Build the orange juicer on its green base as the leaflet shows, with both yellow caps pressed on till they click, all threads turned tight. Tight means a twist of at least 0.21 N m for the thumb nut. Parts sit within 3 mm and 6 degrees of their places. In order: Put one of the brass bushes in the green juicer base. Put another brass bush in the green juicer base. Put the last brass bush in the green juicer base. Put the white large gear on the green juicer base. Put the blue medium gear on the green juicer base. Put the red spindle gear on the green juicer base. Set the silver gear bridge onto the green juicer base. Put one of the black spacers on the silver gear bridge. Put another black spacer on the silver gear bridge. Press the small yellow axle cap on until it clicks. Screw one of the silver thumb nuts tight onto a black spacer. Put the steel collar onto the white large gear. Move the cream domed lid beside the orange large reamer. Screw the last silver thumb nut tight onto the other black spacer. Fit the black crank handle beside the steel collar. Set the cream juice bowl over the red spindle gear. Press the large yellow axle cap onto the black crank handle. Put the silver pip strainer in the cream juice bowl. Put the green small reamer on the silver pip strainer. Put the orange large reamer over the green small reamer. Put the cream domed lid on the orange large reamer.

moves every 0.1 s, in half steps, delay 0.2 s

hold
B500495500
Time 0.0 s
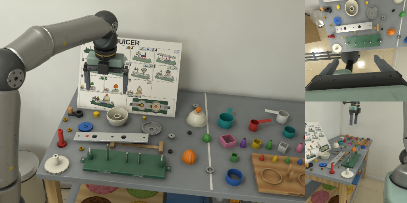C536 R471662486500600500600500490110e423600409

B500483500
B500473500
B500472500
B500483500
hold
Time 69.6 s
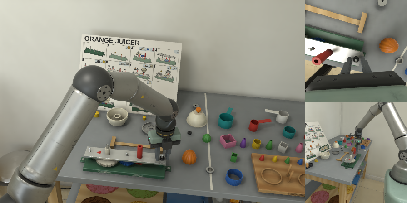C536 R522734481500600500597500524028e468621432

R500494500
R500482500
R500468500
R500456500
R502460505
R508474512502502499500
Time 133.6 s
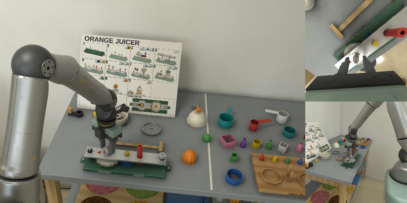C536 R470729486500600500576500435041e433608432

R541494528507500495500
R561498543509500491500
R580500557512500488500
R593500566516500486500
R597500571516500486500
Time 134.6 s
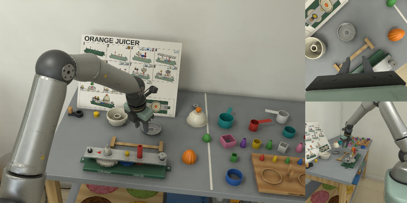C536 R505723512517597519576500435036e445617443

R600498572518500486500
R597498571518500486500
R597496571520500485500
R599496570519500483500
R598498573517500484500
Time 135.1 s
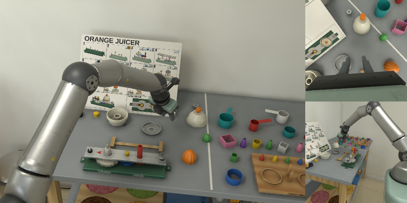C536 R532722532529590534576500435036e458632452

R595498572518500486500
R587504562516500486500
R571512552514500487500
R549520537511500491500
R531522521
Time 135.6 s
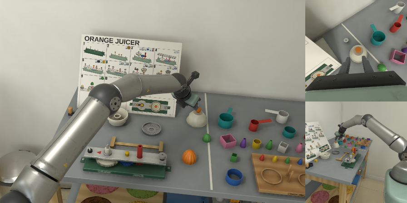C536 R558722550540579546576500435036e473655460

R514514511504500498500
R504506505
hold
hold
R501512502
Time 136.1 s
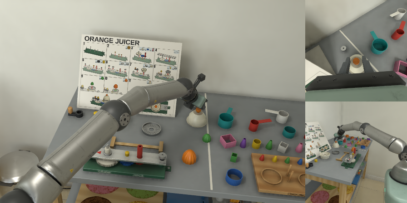C536 R566726556543575550576500435036e479668461

R500522500
R500524500
R500516500
R500510500
hold
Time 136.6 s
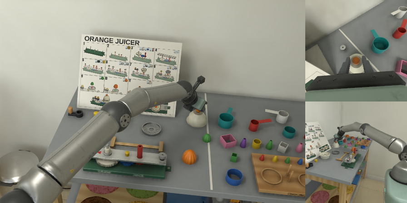C536 R566730556544574551576500435036e479670461

hold
R498500501500500500483
hold
R500500500
hold
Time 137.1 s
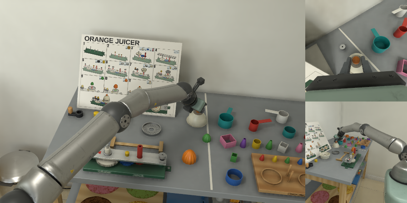C536 R565731556544574551576500435022e479670462

hold
hold
R500488500
R499472498
R499448487
R499430474
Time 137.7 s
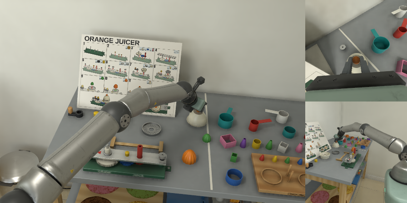C536 R566729556544574551576500435022e479670462

R497416449
R495416424500500500500
R494426402
R494444389e479392428
R494470382e484408424
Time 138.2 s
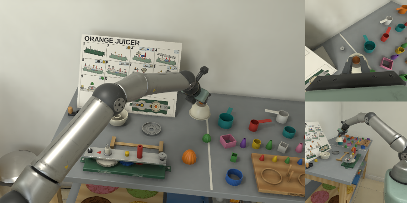C536 R565709543544574551576500435022e476648454

R495488380
R496498382
R494502382
R494516382
R495534384
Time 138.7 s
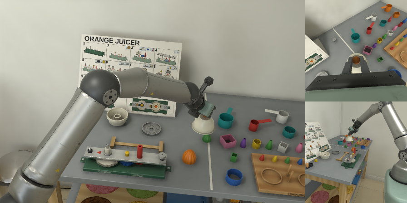C536 R563703510544574551576500435022e473623432

R496556388
R496574392
R497580414
R497574438
R498558466
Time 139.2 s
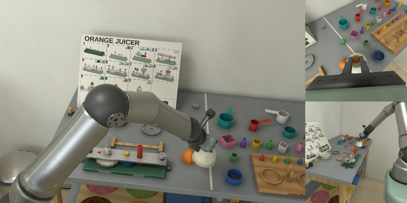C536 R562717479544574551576500435022e480617406

R500538485
R498530496
R499526498
R500514500
R500504500
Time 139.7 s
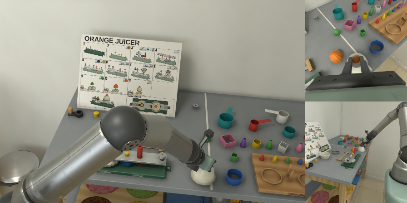C536 R562730472544574551576500435022e490624395

hold
hold
R500500500500500500513
hold
hold
hold
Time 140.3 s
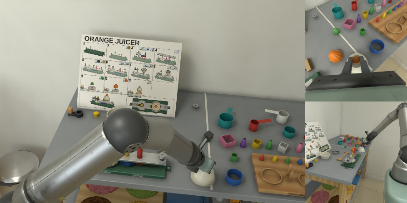C536 R562731472544574551576500435036e491625395

R500494500
R500480500
R500462500
R500446500
R493450503498502501500
R481468511498506501500
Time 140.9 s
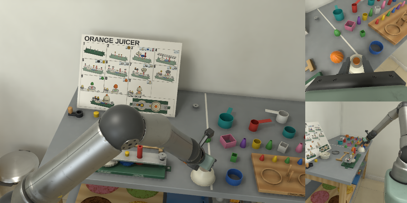C536 R562727472544574551576500435035e488622396

R464486518497512503537
R450498525494516507500
R439500531493518505500
R439502529493520505500
R441500526494520507500e422488581
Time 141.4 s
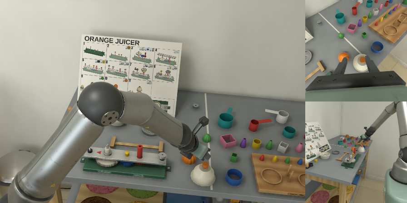C536 R554719476545577545570500429071e475614407

R441500530494520507500e423494573
R440502529494520507500e421498572
R435502531494522507500e417504570
R430504533495522509500e416508561
R426502535495524509500e419510554
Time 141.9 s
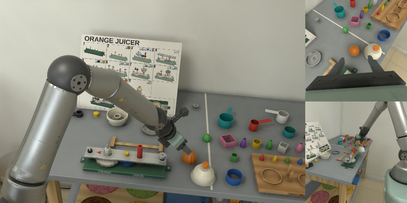C536 R538719484548582533556500417072e453611427

R412502543494528511500e415512551
R396504551493532514500e406520550
R388506554493536514500e407526548
R388510554496536515500e416530544
R389530556498536516500e430538544
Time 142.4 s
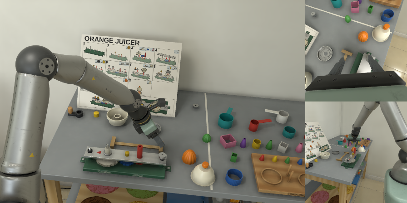C536 R514720494545588516533500406072e429614442

R388554554498534516500e443546549
R397572550499530513500
R412578543500526511500
R439564529500520509500
R462540519501512506500
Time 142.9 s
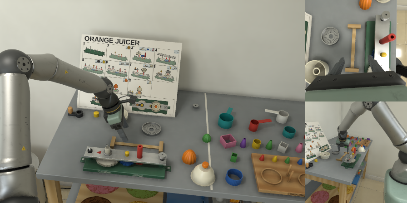C536 R484730509536593500500500400072e410625455

R484518507
hold
R500500500
hold
R500502500
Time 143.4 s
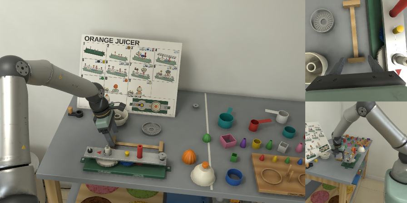C536 R474740513531595497490500401072e407632460

R500514500
R500526500
R500528500
R500522500
hold
R500502500
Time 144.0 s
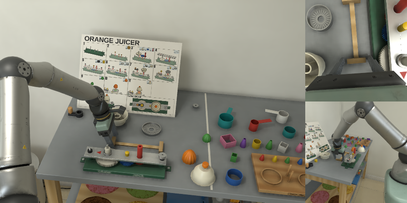C536 R474745513531595497490500400072e407634462

R500500500501502502481
hold
R500500500500500500500
hold
hold
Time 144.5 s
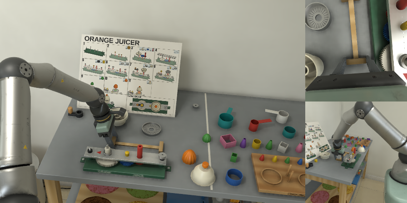C536 R474746513531595497489500401059e408635463

hold
R500488500
R503476501
R510464502500496500500
R521460508500490500500
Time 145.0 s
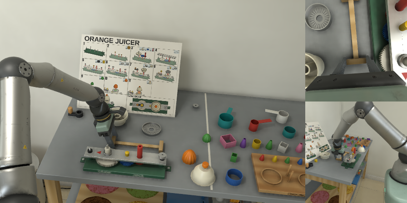C536 R474745513531595497489500401059e408634462

R543472518500482500500
R564490526499476498500
R585500534499468498500
R598500539500460500500
R606498543501458502500
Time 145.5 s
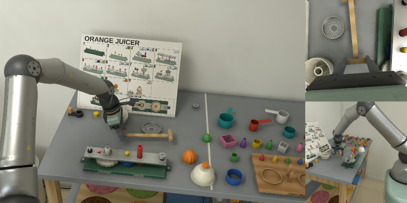C536 R485738518531595501506500400059e415631461

R607498544502456499500
R606500543502456499500
R605500543502458499500
R605500543502458499500
R605500543502458499500
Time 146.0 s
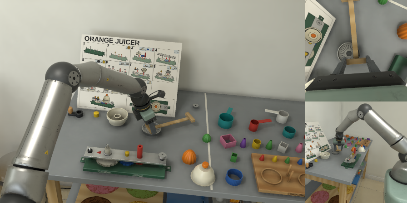C536 R514738530528595513545499411059e442638464

R599500541502458499500
R591502538500462500500
R573508531502470499500
R554516522502478499500
R529520511502488499500
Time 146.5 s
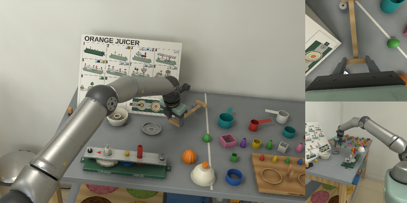C536 R541738541521595522575499434059e469656463

R511524506
R502514504500498500500
hold
R500500500
hold
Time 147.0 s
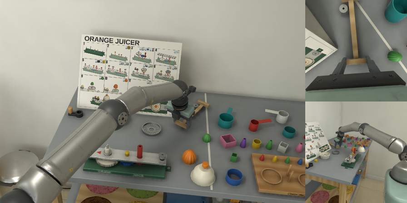C536 R547743544519595525580500440059e477669463

R500502500
R500512500
R498520501
R493516499
R488506497
R483498492
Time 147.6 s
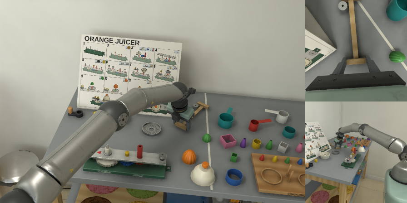C536 R547746544518595524580500440059e477670463

R483494486497500503500
R481490478495500504500
R478488475495500504500
R472486471493500505500
R468484468492500506500
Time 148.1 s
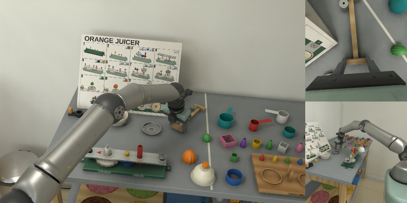C536 R542745540517596523580500440059e474663462

R467484464492500506500
R466482463492500506500
R465482461492500506500
R462482460492500506500
R461480461490500507500
